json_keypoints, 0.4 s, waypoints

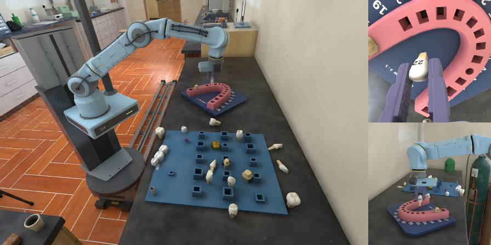R 595 394 100, -12 11 -99, 72 70 0, 19. Camera 1017 -368 491, -51 61 -61, 79 61 -6
{"arm": {"points": [609.2, 380.3, 218.9, 581.3, 380.3, 100.6, 609.3, 407.4, 100.4]}}

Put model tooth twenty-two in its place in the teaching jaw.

{"arm": {"points": [600.5, 427.0, 214.2, 579.4, 438.1, 96.2, 595.7, 449.7, 96.0]}}
